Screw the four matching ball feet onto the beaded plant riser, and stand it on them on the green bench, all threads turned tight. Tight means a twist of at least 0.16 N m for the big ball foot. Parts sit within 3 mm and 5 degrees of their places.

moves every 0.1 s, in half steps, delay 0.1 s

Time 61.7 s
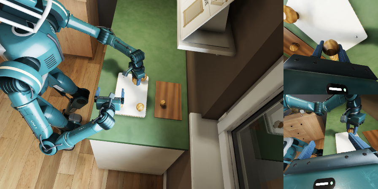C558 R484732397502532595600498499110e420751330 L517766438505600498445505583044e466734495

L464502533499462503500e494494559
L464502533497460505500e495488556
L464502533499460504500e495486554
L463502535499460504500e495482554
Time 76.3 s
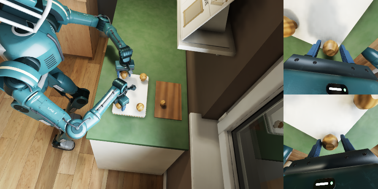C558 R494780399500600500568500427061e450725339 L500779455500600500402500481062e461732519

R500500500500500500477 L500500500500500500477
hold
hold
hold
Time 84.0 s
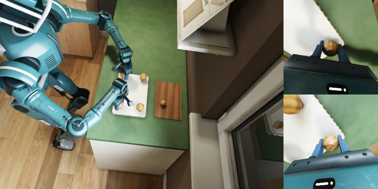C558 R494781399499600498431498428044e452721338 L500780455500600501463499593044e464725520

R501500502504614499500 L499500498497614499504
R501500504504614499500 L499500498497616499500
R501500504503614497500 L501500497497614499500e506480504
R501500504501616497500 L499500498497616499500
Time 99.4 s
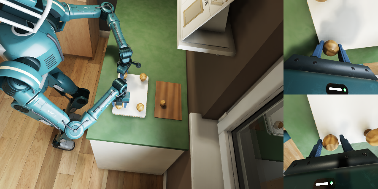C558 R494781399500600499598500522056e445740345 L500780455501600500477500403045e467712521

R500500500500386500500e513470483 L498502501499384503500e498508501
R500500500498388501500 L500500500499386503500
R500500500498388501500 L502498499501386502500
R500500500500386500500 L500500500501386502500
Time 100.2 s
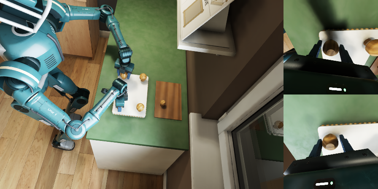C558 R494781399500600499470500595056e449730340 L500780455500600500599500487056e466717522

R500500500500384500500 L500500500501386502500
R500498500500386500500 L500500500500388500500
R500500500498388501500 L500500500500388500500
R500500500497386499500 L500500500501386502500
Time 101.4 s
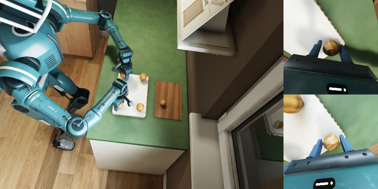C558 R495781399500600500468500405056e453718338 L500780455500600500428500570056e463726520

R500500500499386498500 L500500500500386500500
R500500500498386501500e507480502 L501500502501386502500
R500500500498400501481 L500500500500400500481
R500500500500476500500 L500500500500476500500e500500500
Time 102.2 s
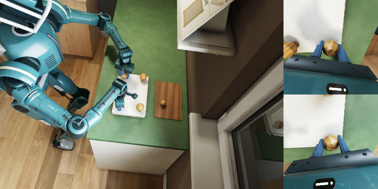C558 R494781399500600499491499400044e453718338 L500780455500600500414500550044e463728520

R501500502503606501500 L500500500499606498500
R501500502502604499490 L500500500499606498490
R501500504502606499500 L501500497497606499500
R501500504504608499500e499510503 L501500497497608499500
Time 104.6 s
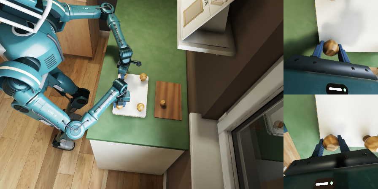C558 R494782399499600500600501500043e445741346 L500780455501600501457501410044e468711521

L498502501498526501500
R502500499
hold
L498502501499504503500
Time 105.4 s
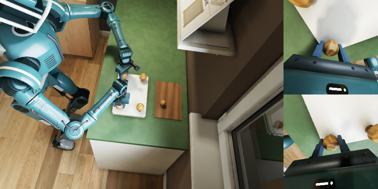C558 R494782399499600500600501490044e445741346 L500780455501600500430501428044e468711521

hold
hold
R502500499499504498518 L498502501499502503518
hold
hold
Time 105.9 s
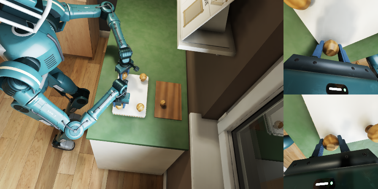C558 R494782399500600500599500489052e444742346 L500780455500600500429500429049e468711521

hold
hold
hold
R499484503 L500482500500498500500
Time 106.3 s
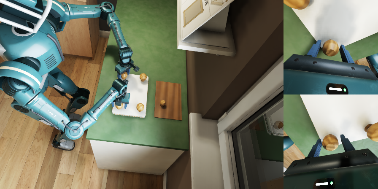C558 R494782399500600500599500488062e444742346 L500780455500600500429500429062e468711521

R498454501498496501500 L500454500500494500500
R506428500500488500500e527456493 L504436501500486500500
R515416499500476500500e539426483 L506440500502472499500
R535430497500466500500e544408486 L515450499502464499500
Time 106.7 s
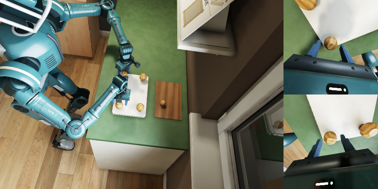C558 R496769399500600500600500497062e449733344 L501770455500600500438500422062e468706522

R564456496498462501500e541418503 L527458498500460500500
R586480493500464500500e537444528 L541472497501460502500
R593492495500464500500e533460544 L551484496501460502500
R589504494500464500500e529466550 L555492495500460500500
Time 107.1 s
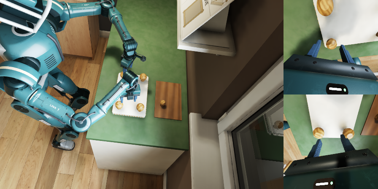C558 R512763398500600500597501524062e457719348 L508763454500600500463500407062e470703518

R580516495500466500500 L556498497500460500500
R561526495499472498500 L554502497500462500500
R535536497499480498500 L553502495500462500500
R516534499499466498500 L555504495499460498500
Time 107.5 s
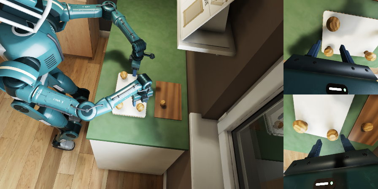C558 R525767397499600500590501544062e461716358 L520763453499600500491500400062e472704511

R504520501499432498500 L555506495501460497500
R500506500500406500500 L547516497502464499500
R500502500500396500500 L533528498500470500500
R500500500500396500500 L520530498499456498500
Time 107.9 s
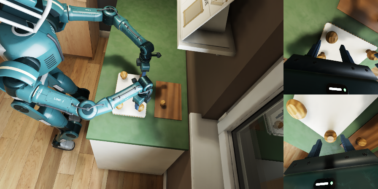C558 R525770397500600500549500587062e461716358 L529766452499600500518500402062e474706503

R500500500497394499500e503488495 L508516499499424498500e500504494
R500500500497394499500 L502502499500400500500e500496500
R500498500498394501500 L500498500500390500500
R500500500500394500500 L500500500501388502500
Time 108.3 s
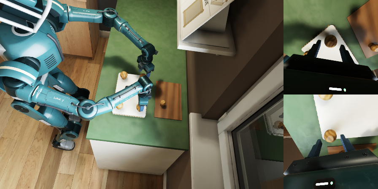C558 R525770397500600499474501597062e462714358 L531768452500600500574500433062e474706502

R500500500500396500500 L500502500501390502500
R499500498498396501500 L500500500500390500500e501496502
R500500500498394501500 L500500500500388500500
R500500500500394500500 L501498502501388502500
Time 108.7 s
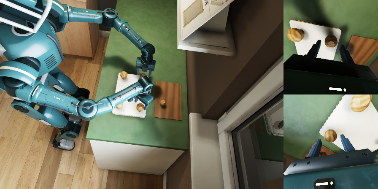C558 R525770397499600500414500552062e462713357 L531768452501600500600499508062e474706502

R500500500500394500500 L500500500501388502500
R500500500499396498500 L499500498501390502500
R501500502497394499500 L500500500500390500500e499500503
R500500500497394499500 L500500500500388500500
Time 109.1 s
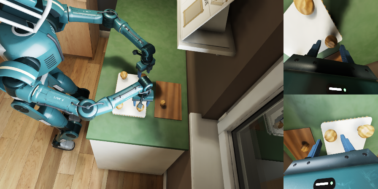C558 R525770397500600500403500478062e462713357 L531768452500600500563500577062e474708502

R500500500498394501500 L500500500501388502500
R500500500500396500500e501492497 L500502500499390503500
R500500500500394500500 L500502500500388500500
R500500500498394501500 L501500502500388500500e501498502
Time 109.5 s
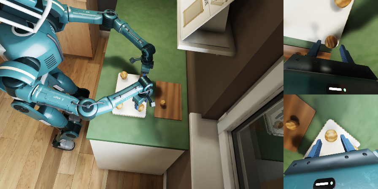C558 R525770397500600500446500416062e462711357 L531768453500600500487500599062e474709502

R500500500498394501500 L500498500500388500500
R500498500500418500500 L500498500500388500500
R500500500500458500500 L498500501501388502500
L500500500501388502500e499502498
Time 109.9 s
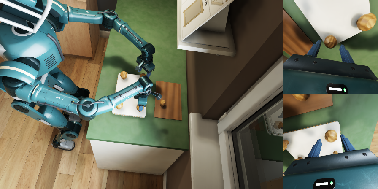C558 R525770397499600500500500400062e462711357 L531768453500600500419500558062e474709502

L500500500500390500500
L500500500500388500500
L500500500498388501500e501500502
L500500500500414500500
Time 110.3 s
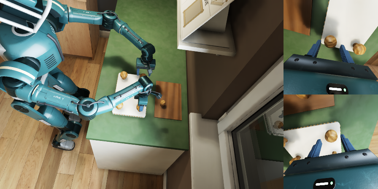C558 R525770397499600499500499400062e462711357 L531768452500600500402500480062e474710502

L500500500500458500500
L499500498500488500500
hold
hold
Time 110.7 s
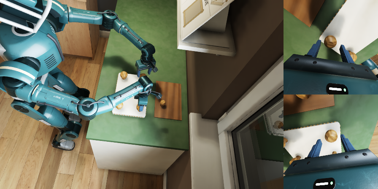C558 R525770397499600499500499400062e462711357 L531768452500600500407500462062e474710502

R501514497500484500500 L500524500500490500500
R501528497500468500500 L502548499500480500500
R501536497500462500500 L502554499500480500500
R501536497500462500500 L502542499500486500500
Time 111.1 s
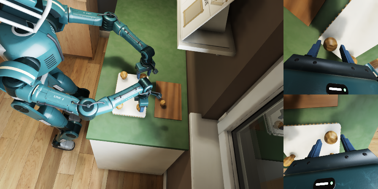C558 R525775396499600500518500402062e462713358 L531776452500600500412500453062e473713500

R500534500500468500500 L500524500
R500530500499476498500e501506504 L500508500500498500500
R500518500499486498500
hold
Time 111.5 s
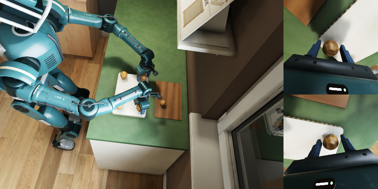C558 R525781396500600499536499407062e462715358 L531779452500600500413500450062e473715500

R500500500
R500500500500502500477 L500500500500500500477
hold
R500500500
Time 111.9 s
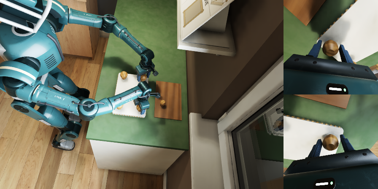C558 R525781396500600499536499407050e462715358 L531779452500600500413500450048e473715500

hold
hold
hold
R501500497500506500493 L500500500500508500493
R501500497500546500500 L500500500500546500500
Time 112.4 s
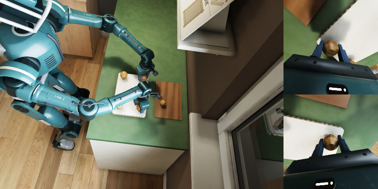C558 R525781397500600499535500406044e462715358 L531779452500600500413500450044e473715500

R502500499502588499504 L500500500500588500500
R502500499502608499500 L500500500500608500500
R500502500503612501500 L500500500499612498500e501492504
R500502500503614501500 L500500500499614498500
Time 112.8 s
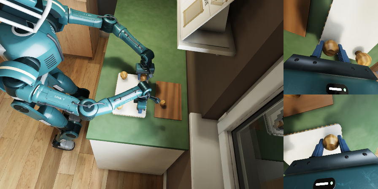C558 R525781396500600499475499403044e462716359 L531779452500600500401500510044e473714499

R500502500502614499500e499502498 L501500502499614498500
R500502500502614499500 L501502502499614498500
R500502500504612499500 L502502499499612498500e501494502
R503502501503612497500 L502502499499612498500
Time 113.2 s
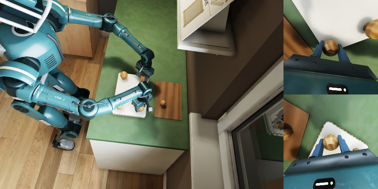C558 R525781396499600499412498453044e461717359 L530779452499600500440499580044e473713499

R503502501501614497500 L502502499497614499500
R503502501501614497500 L502502499497614499500
R503502501501614497500e497504499 L502502499497614499500e501494504
R503502501501614497500 L501502497497612499500
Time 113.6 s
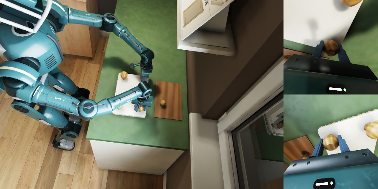C558 R525781396499600499406499534044e461719360 L531779453499600501519499598044e473713499

R503502501501614497500 L501502497497612499500
R503502501501614497500 L501502497497614499500
R503502501502612499500 L501502496498614501500e498496501
R503502501500612500500 L499502496498614501500
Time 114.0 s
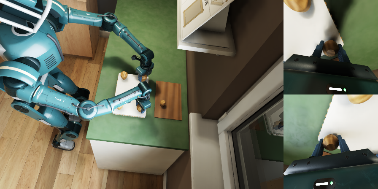C558 R525781396500600500462500592044e460721360 L531779453500600501585499553044e474712500

R502502499502612499500e501506502 L499502496498614501500
R502502499502612499500 L499502496498612501500
R502502499502612499500 L499504496500612500500e501496497
R502502499502614499500 L497504497500616500500
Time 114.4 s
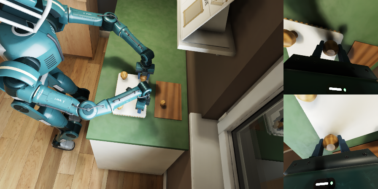C558 R525781396499600499542501591044e460722361 L531779453500600500596500473044e474712500

R502504499502614499500 L497504497500614500500
R502504499502614499500e498504501 L497504497500614500500
R502504499501614497500 L497504497498614501500
R501504497501614497500 L495504497498614501500e501496502
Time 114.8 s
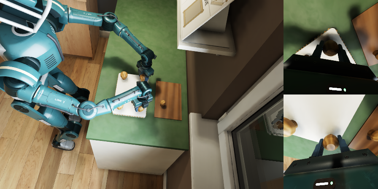C558 R525781396499600499595501531044e460723362 L531779453500600500546500411044e474711499

R501504497501614497500 L495504497500614500500
R499504498501614497500 L496504499497616499500
R499504498501606497500 L496504499498606501500
R499504498501568497500 L496504499500568500500
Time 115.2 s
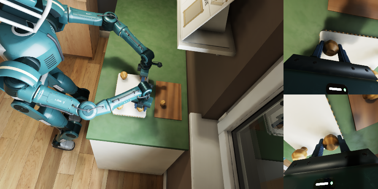C558 R525781397499600500587501452044e459726363 L531779452501600500465500406044e474711500

R499504498500526500500
hold
L498504501501500502504
hold
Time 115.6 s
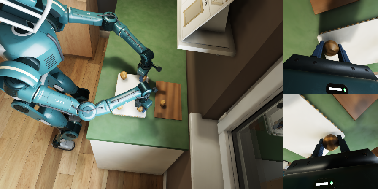C558 R525781397500600500575500434044e459726363 L531779452501600500447500415044e474711500

hold
R499504498498454501512 L498504501499456503512e502496499
R499504498497408499500 L498504501499412503500
R502500499497388499500 L500500500500394500500
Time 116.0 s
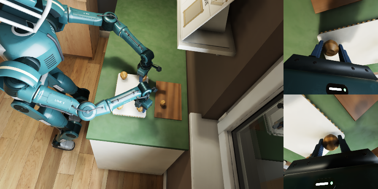C558 R525782396499600500588500452055e459726362 L531780452500600500465500406056e474711500

R500498500500388500500e504486492 L498500501501392502500
R501500502500390500500 L500500500501394502500
R500500500498388501500 L500500500501394502500
R498500501498388501500 L499500498500394500500e502498499
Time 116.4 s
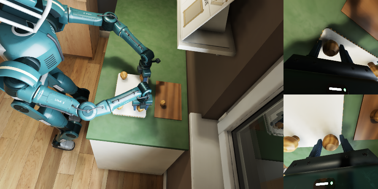C558 R526782396500600500595500531056e460724361 L531779452500600500541500409056e474712500

R500500500500388500500 L500500500500392500500
R500500500500386500500 L500498500501392502500
R500500500498388501500e503486495 L500500500501394502500
R500500500498390501500 L500500500500396500500
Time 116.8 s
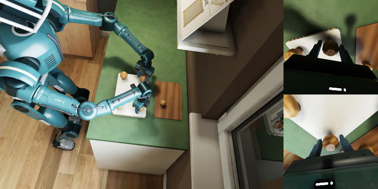C558 R525781396500600500542500591056e460722360 L531779452500600500594500465056e474712500

R502498499500390500500 L500500500500394500500e502500499
R500500500500388500500 L500500500501394502500
R499500498497388499500 L500500500501394502500
R500500500497388499500 L498502501501394502500e500500500
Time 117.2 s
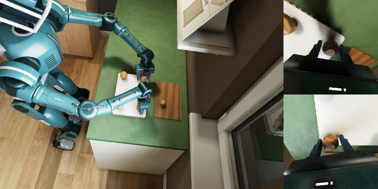C558 R525781396500600500463500593056e461720360 L531779452500600500592500540056e473713500

R500500500498388501500 L500500500500392500500
R500500500500388500500 L502500499500392500500
R500500500500390500500e503488497 L500500500500394500500
R500500500498390501500 L500500500500394500500
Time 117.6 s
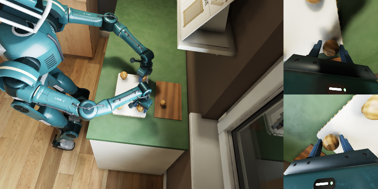C558 R525781396500600500407500536056e461719359 L531779452500600500536500593056e473713500

R501500502498390501500 L500500500499396503500
R499500503500388500500 L500502500499394503500e498502501
R500500500500388500500 L500500500500394500500
R499500498499388498500 L500498500500394500500
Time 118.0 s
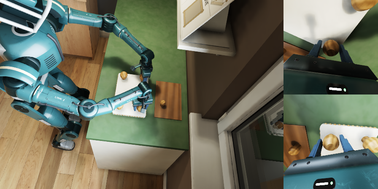C558 R525781396499600500410499457056e461717359 L531780452500600500461500592056e473714500

R500500500497388499500 L500500500501394502500e499500498
R500500500498390501500 L500500500501394502500
R501500502500390500500e504488501 L500500500500394500500
R500500500500388500500 L500500500500394500500
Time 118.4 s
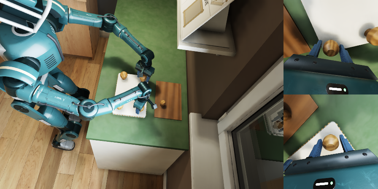C558 R525781396499600500469499405056e462716359 L531779452500600500407500538056e473714500

R499500498499394498500 L500500500500394500500
R500502500500434500500 L500500500501394502500e499502498
R500500500500484500482 L500500500501408502482
R500500500500544500500 L500500500500484500500
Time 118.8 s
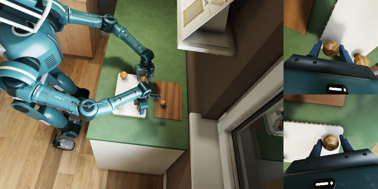C558 R525782396500600500529500404056e462715359 L531779452500600500407500462056e473715499

R500500500500588500500 L498502501499564498500
R500502500500610500500 L500500500499606498500e501492504
R500502500502614499500e499502498 L500500500499616498500
R500502500503614501493 L500500500499614498500
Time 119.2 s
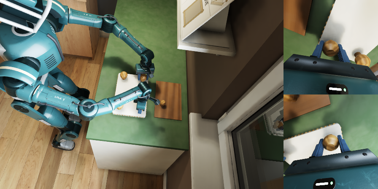C558 R525781396500600499467499406044e461716359 L531779452500600500400500505044e473714500

R500502500503616501504 L503500501499614498493
R500502500502616499500 L503500501501614497500
R501502502502612499500 L503500501499614496500e501494504
R501502502502614499500 L503500501499614496500
